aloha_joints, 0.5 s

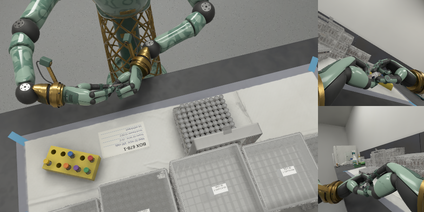R joints 87 39 99 44 -18 -71 -27, 501 -119 71, -30 84 -46, 81 48 33, 1, tips 12 30 103, 17 48 105, 6 38 53. L joints 75 15 93 88 -27 34 -8, 512 -123 55, 26 -96 -12, -93 -22 -30, 0, tips 14 -36 102, 15 -35 56, 5 -34 51. Torso joints 573. Camera 891 -72 705, -43 10 -90, 26 97 -2
[1.301, 0.261, 1.624, 1.529, -0.469, 0.586, -0.133, 0.00, 0.014, -0.036, 0.102, 0.015, -0.035, 0.056, 0.005, -0.034, 0.051, 1.521, 0.674, 1.724, 0.775, -0.308, -1.237, -0.468, 0.01, 0.012, 0.030, 0.103, 0.017, 0.048, 0.105, 0.006, 0.038, 0.053, 0.573]

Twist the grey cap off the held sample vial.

[1.301, 0.261, 1.624, 1.530, -0.468, 0.586, -0.132, 0.00, 0.014, -0.058, 0.092, 0.014, -0.030, 0.054, 0.005, -0.030, 0.050, 1.521, 0.673, 1.725, 0.774, -0.308, -1.237, -0.469, 0.07, 0.012, 0.026, 0.104, 0.016, 0.052, 0.105, 0.006, 0.038, 0.053, 0.573]
